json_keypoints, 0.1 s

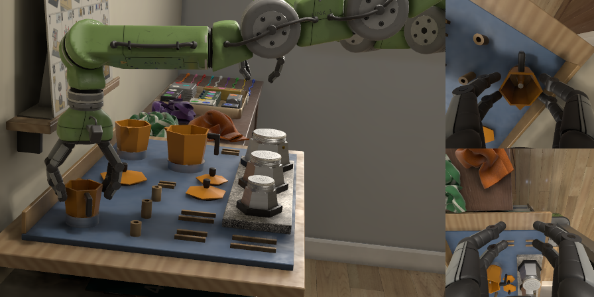R 418 -431 1021, 0 1 -100, -100 -1 0, 45, tips 19 -30 147, 18 31 146, -18 30 147, -18 -30 146. L 681 258 903, -1 0 -100, 89 46 0, 64, tips 19 40 147, 18 -40 147, -18 -40 146, -18 40 147. Base. Camera 343 1446 1329, 8 -96 -26, -99 -10 8
{"right": {"points": [418.2, -431.8, 1140.7, 450.6, -430.8, 1020.6, 385.6, -431.6, 1020.7], "thumb": [18.7, -30.5, 147.0], "index": [18.4, 30.6, 146.4], "middle": [-18.4, 30.4, 146.7], "ring": [-18.4, -30.0, 146.4]}, "left": {"points": [682.1, 258.4, 1022.9, 718.7, 277.6, 902.7, 644.3, 239.1, 903.1], "thumb": [18.6, 39.9, 146.5], "index": [18.4, -39.8, 146.9], "middle": [-18.4, -39.7, 146.4], "ring": [-18.4, 39.9, 146.9]}, "base": [0.0, 0.0, 0.000]}

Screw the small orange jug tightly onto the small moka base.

{"right": {"points": [418.2, -431.9, 1140.6, 450.6, -430.8, 1020.6, 385.6, -431.7, 1020.6], "index": [18.4, 30.4, 146.4], "middle": [-18.4, 30.7, 146.7], "ring": [-18.4, -29.7, 146.4]}, "left": {"points": [682.3, 258.4, 1023.6, 717.4, 276.8, 903.5, 646.4, 240.0, 903.7], "thumb": [18.7, 36.9, 146.5], "index": [18.4, -36.8, 146.9], "middle": [-18.4, -36.7, 146.4], "ring": [-18.4, 36.9, 146.9]}, "base": [0.0, -0.1, 0.000]}
